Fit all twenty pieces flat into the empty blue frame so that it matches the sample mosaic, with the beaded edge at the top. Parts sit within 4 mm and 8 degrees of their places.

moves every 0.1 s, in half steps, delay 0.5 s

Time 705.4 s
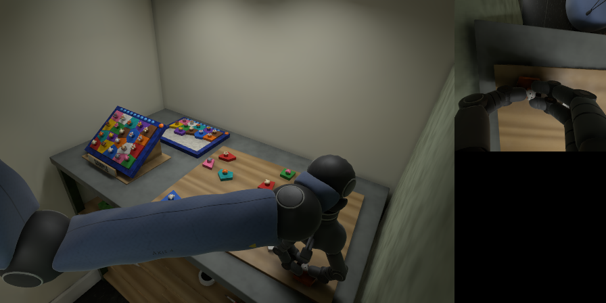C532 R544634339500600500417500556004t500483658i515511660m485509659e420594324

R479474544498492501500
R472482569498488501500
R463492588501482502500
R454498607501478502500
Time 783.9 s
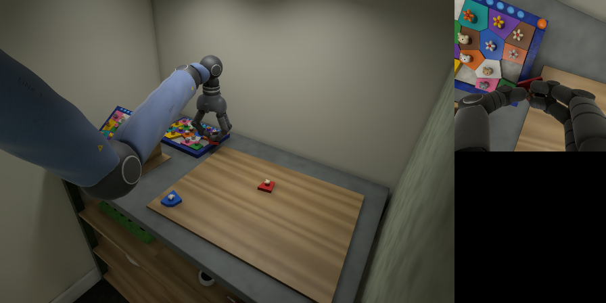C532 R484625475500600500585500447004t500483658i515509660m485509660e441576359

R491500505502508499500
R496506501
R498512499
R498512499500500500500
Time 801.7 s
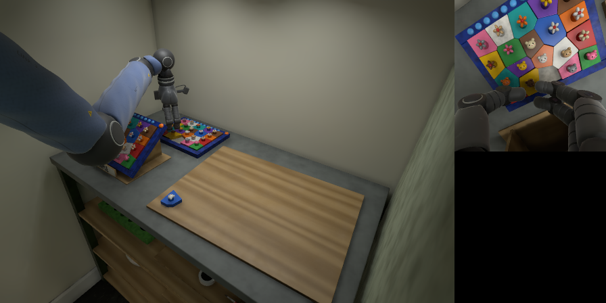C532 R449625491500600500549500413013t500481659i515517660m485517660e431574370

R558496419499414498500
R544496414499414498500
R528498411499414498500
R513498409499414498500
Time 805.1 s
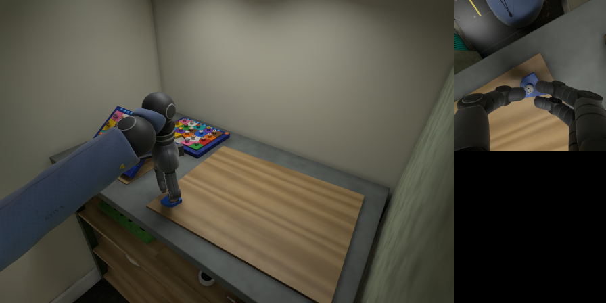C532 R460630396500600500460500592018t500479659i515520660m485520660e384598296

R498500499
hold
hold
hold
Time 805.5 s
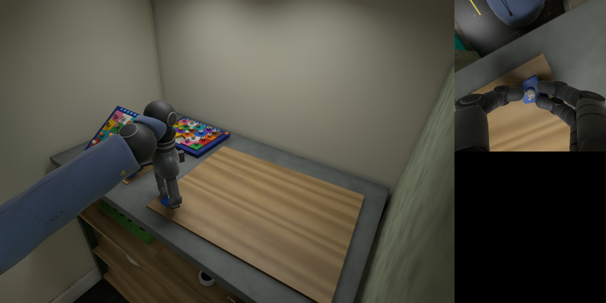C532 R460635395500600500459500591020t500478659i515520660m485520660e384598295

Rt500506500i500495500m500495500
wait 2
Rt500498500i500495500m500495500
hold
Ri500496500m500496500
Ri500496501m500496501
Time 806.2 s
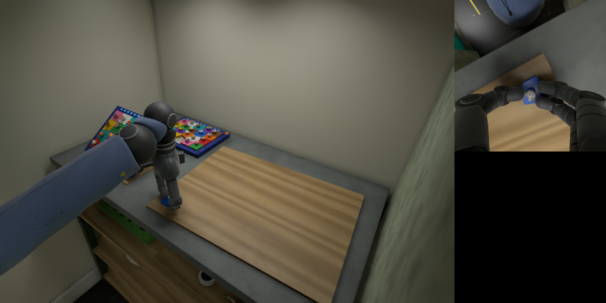C532 R460635395500600500459500591012t500482658i515517660m485517660e384598295

Ri500496501m500496501
Ri500496501m500496501
Rt500502500i500500499m500500499
Rt500504499i500500499m500500499
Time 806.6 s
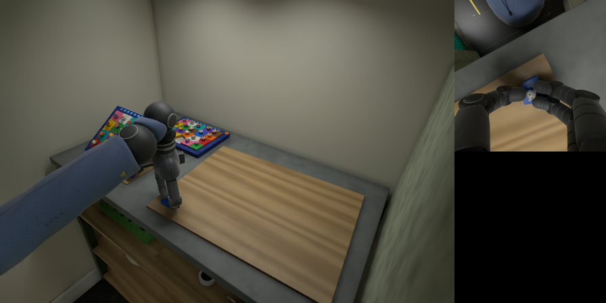C532 R460635396500600500459500591008t500481658i515512659m485512659e384598295

Rm500500499
Rt500504499i500498499m500498499
R498498499m500497499
R498496499
hold
R498494501
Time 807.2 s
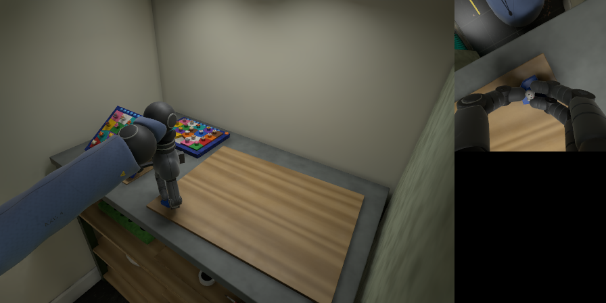C532 R460635395500600500459500591004t500483658i515510659m485510659e384598295

R498486501
R498478499
R498474499
R500470500
R506468505500498500500
R515468514500492500500
R529472527500486500500
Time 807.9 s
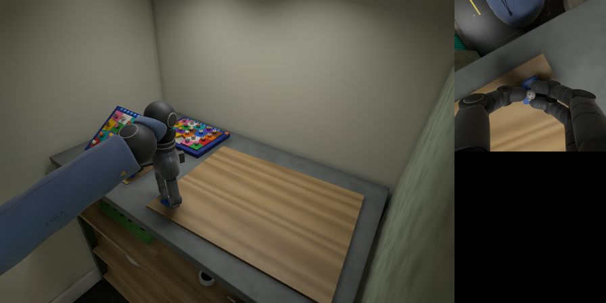C532 R460633395500600500459500591004t500483658i515510659m485510660e384598295

R548478544500480500500
R566488562499474498500
R579494577499468498500
R583496586499462498500
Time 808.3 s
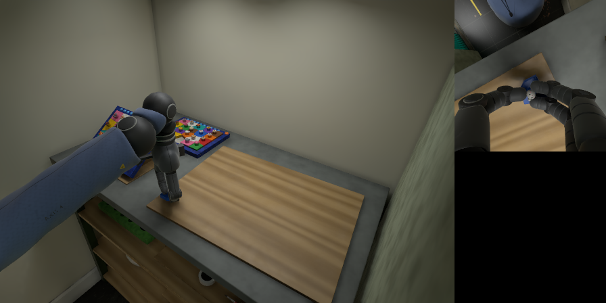C532 R462627396500600500458500591004t500483658i515510659m485510660e385598300

R581494591500458500500
R568494591502458499500
R553494591501458498500
R536494589501458498500
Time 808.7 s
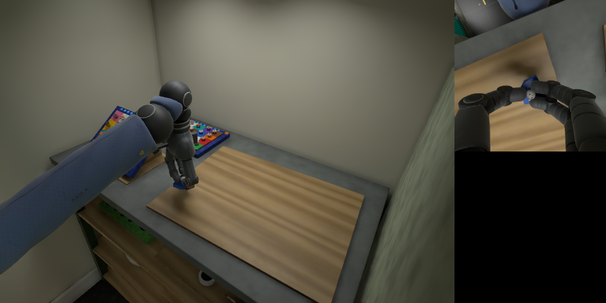C532 R473624408500600500444500583004t500483658i515510659m485510660e396597316

R519494588501458498500
R500496585502458499500
R481496585502458499500
R462496584504458499500
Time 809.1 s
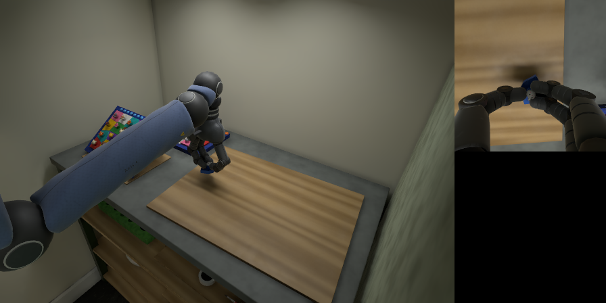C532 R490624427499600499421500562004t500483658i515510659m485510660e410592336

R445496583504458499500
R430496581502458499500
R415494579502460499500
R402496578502460499500
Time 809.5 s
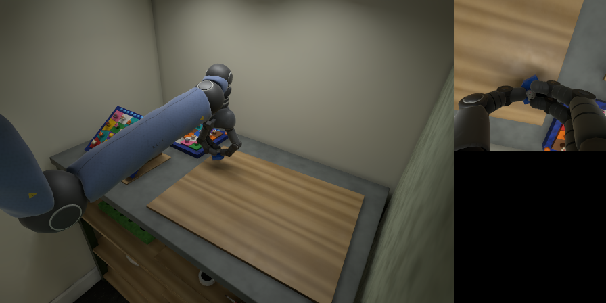C532 R493624449499600499405500530004t500483658i515510659m485510660e417587350

R398498573502460499500
R404500563500464500500
R421500550501472502500
R440504536502480501500
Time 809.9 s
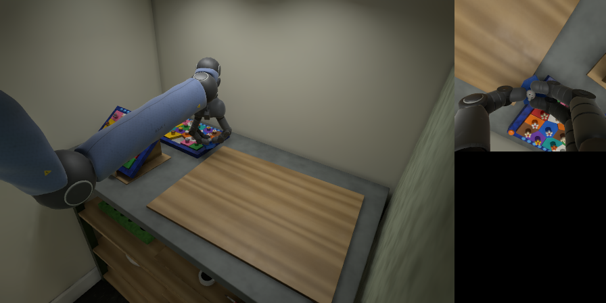C532 R482624465500600499400500503004t500483658i515510659m485510660e416583359

R461504522502488501500
R476502511501494502500
R489502505
R496510501
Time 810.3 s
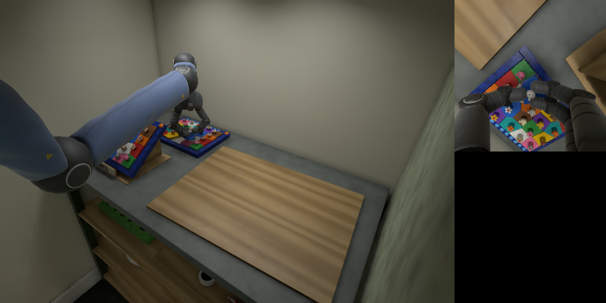C532 R461625480501600499403501475004t500483658i515510659m485510660e411580366

R499514498502500499500
R499512498
R498506499
hold
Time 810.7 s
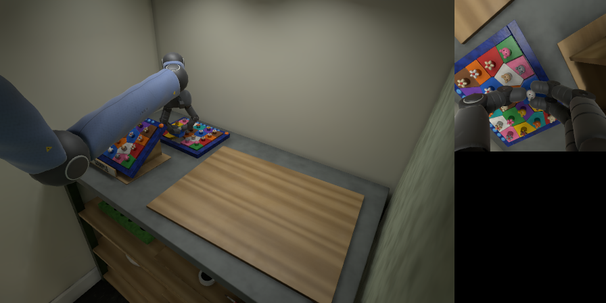C532 R454626485500600499405500467004t500483658i515510659m485510660e410579368

hold
hold
R498498499
hold
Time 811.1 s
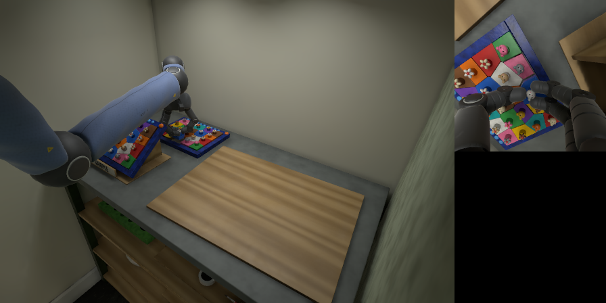C532 R454629485500600500405500467004t500483658i515510659m485510660e411579367

hold
hold
R497498497
R498502494499500502500
R498506494
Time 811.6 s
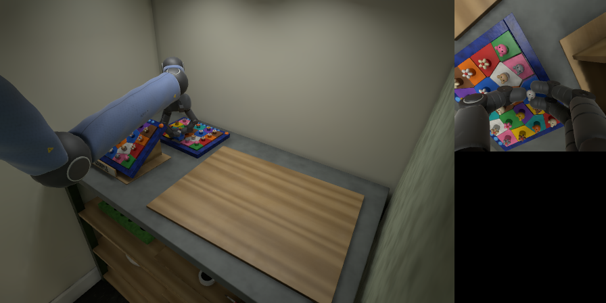C532 R454630485500600500405500467004t500483658i515510659m485510660e411579367

R497506497
R498504499
R498504499
R500504500
R501504502
R501504502
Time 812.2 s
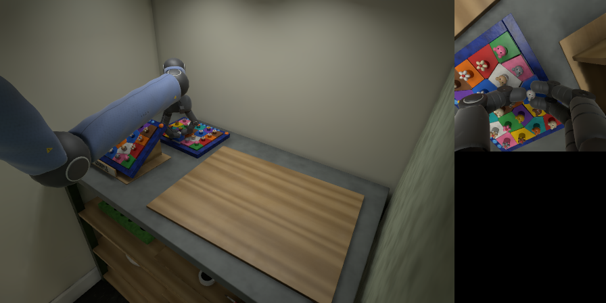C532 R454631484499600499405499467004t500483658i515510659m485510660e411580367

R500504500
R499502498
hold
hold
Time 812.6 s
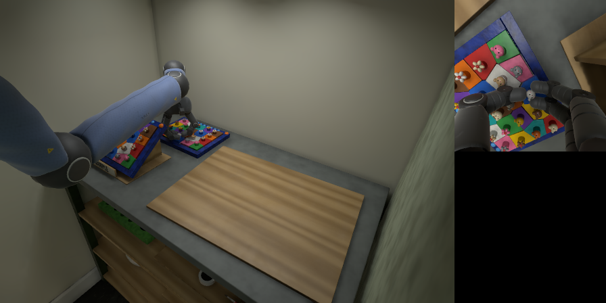C532 R454633485499600499405499467004t500483658i515510659m485510660e412579367

hold
hold
hold
hold
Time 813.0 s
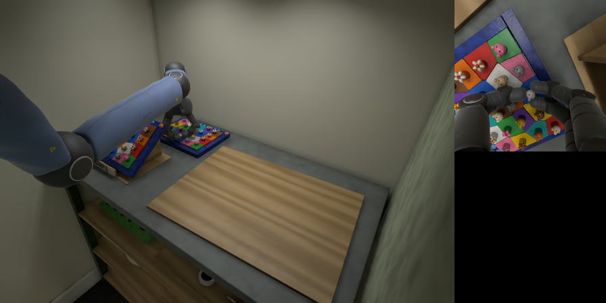C532 R454634485499600499405499467004t500483658i515509659m485509659e413579367

Ri500499500m500499500
Rt500501499i500503500m500502500
Rt500499500i500507500m500506500
Rt500498500i500507500m500507500
Rt500498501i500507501m500507501
Ri500503501
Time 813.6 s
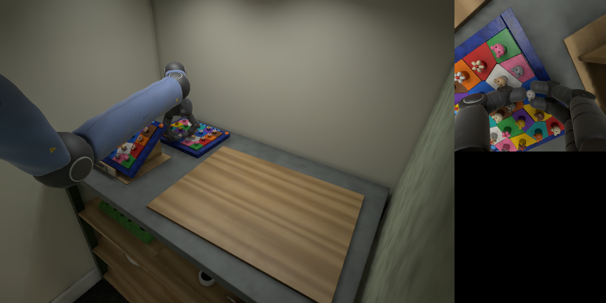C532 R454634485499600500405499467004t500483658i515509659m485510660e413579366

R498496499m500501500
R498494499
R498490499
R498484499
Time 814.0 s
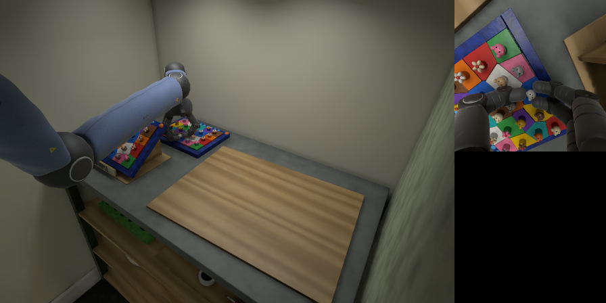C532 R454634485499600500405499467012t500481658i515516660m485516660e413579366

R498476499
R498470499
R498466499
R499464498
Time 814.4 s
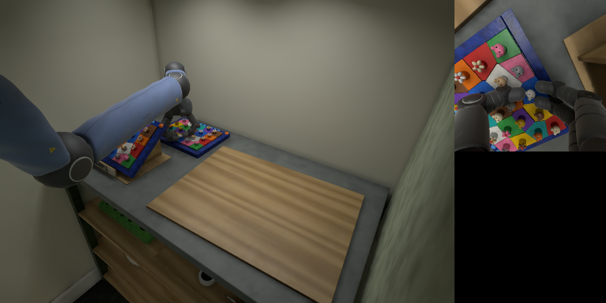C532 R454633485499600500405499467014t500481659i515518660m485518660e412579367

R499464498
R498462499
R496464499
R498474499
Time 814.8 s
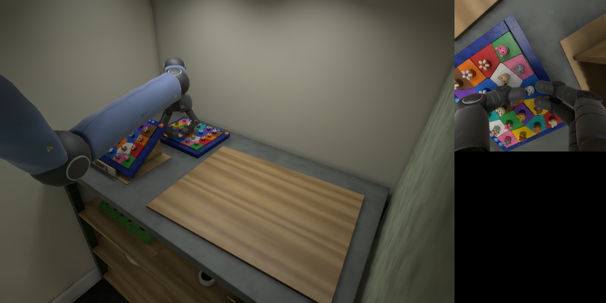C532 R454628485499600500405499467014t500481659i515518660m485518660e410579368

R498484499
hold
hold
hold
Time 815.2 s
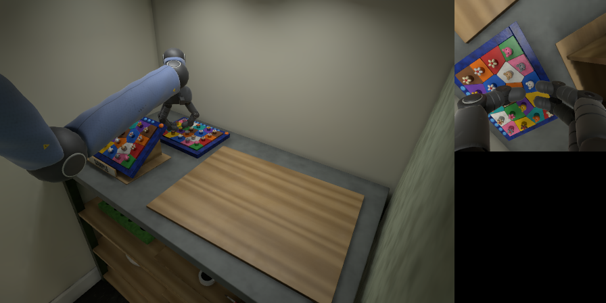C532 R454621485499600500405499467014t500481659i515518660m485518660e407578370

R507488504t500492500i500508500m500508500
R519476509t500484500i500516500m500516500
R537460519t500485500i500515500m500516500
R548450528i500510500
R553444532
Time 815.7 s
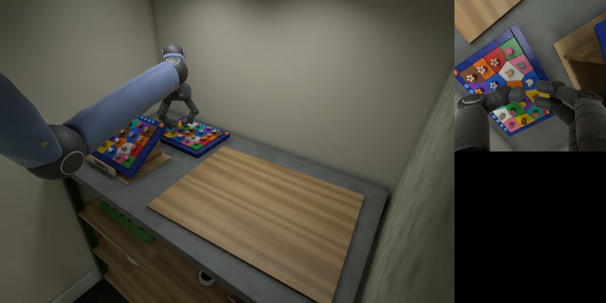C532 R454619485499600500405499467014t500481659i515518660m485518660e407577371

R548446530
R535458521
R522472512
R507486504
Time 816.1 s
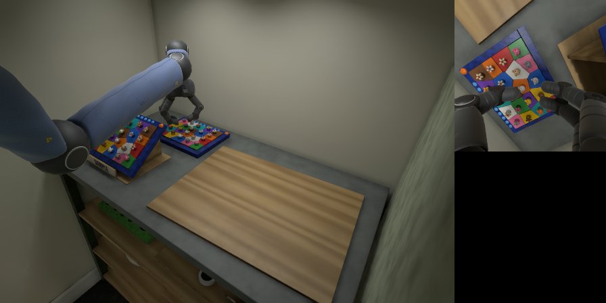C532 R462612489499600500405499467045t500465659i515533660m485533660e411573377

R500492500
hold
hold
hold
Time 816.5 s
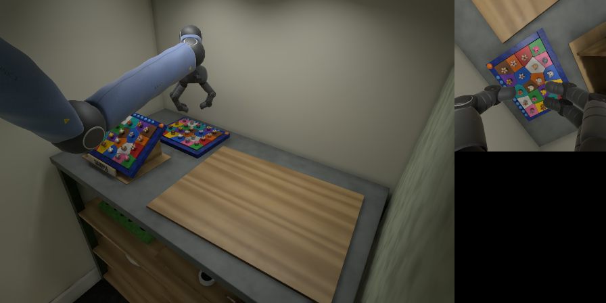C532 R470604494498600499405498467048t500464659i515534660m485535660e417567384

hold
hold
hold
hold
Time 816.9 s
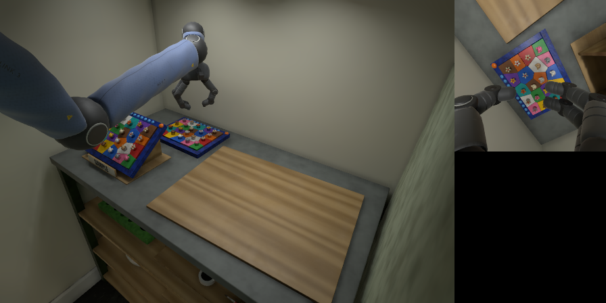C532 R471604494499600499405499467048t500464659i515534660m485535660e417567384

hold
hold
hold
hold
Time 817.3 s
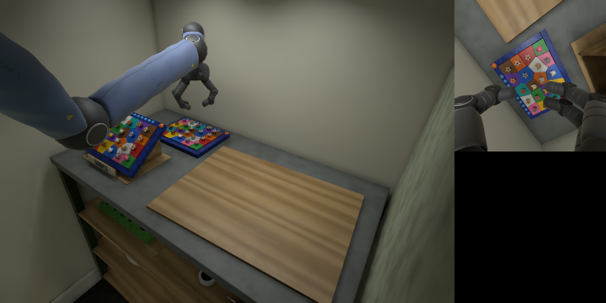C532 R471604494499600500405499467048t500464659i515534660m485535660e417567384

hold
hold
hold
hold
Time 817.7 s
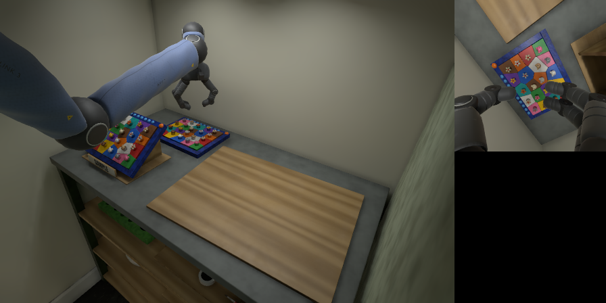C532 R471604494499600500405499467048t500464659i515534660m485535660e417567384

done
